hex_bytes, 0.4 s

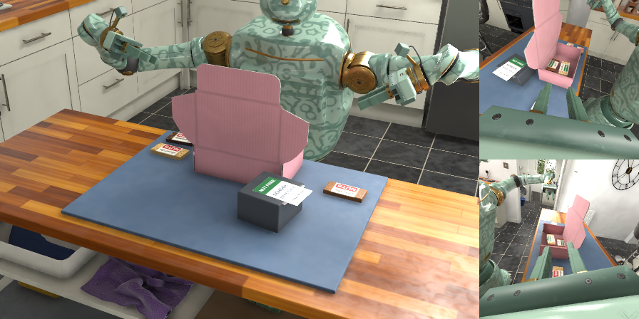R -240 517 1557, 82 23 -52, -39 -44 -81, 30. L 308 541 1321, -85 52 14, 21 9 97, 30. Base. Camera 774, 1 47 88, 100 -1 0

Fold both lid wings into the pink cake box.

95CA8D9E67B56F68B1B9B9FA48AA325C36F77CCBAB800800800
